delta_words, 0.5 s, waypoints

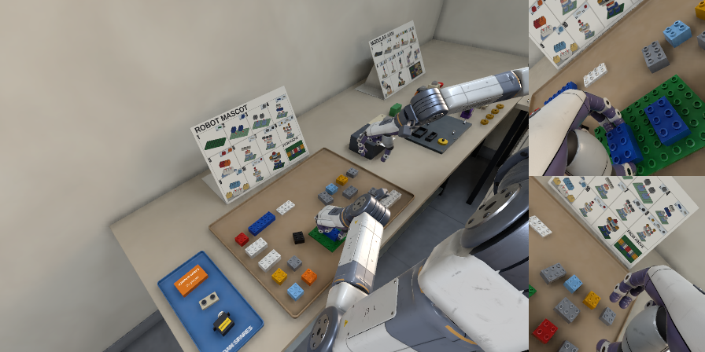R 301 601 718, 0 100 0, -79 0 62, 48, tips 15 15 124, 24 78 125, 6 78 125, -10 40 66, -22 39 60. L 152 754 542, 0 100 2, 69 1 -72, 41, tips 15 -17 124, 24 -73 125, 7 -74 125, -11 -43 56, -22 -42 51. Base. Camera 784, -5 68 73, 100 8 0

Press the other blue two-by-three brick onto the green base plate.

R left 1 down 1 away 2 tipaway 0 open 1t500500500i500500500m500501500r500500500l500500500 L down 15 near 2 tipaway 0 close 15t504462488i498518495m499518494r500500500l501500500 B500500500
